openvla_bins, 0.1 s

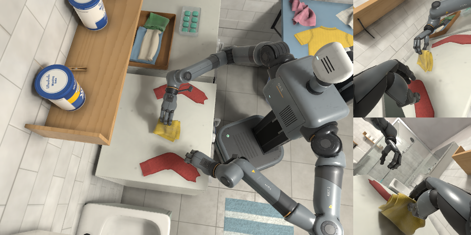R -39 19 1205, -15 85 51, -17 49 -86, 3, tips 17 42 121, 25 61 125, 6 61 124, -13 55 121. L 92 193 1104, -18 22 96, 82 57 3, 34, tips 17 -22 123, 26 -73 125, 6 -72 124, -15 -72 121. Base. Camera 2095, 0 -33 -94

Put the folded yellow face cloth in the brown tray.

127 121 120 128 131 135 0 128 128 128 128 128 128 128 128 128 128 128 128 128 128 128 128 128 128 91 128 128 128 128 128 128 128 128 128 128 128 128 128 128 128
